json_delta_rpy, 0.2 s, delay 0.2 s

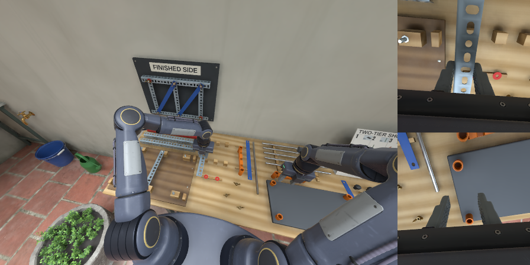R 401 -349 960, 0 0 -100, -10 -99 0, 44. L 486 77 922, 1 0 -100, 0 -100 0, 30. Base. Camera 52 15 1592, 67 14 -73, 20 -98 0

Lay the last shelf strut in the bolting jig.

{"left": {"position": {"x": -35.2, "y": 42.9, "z": -1.4}, "grip": 0.00}}
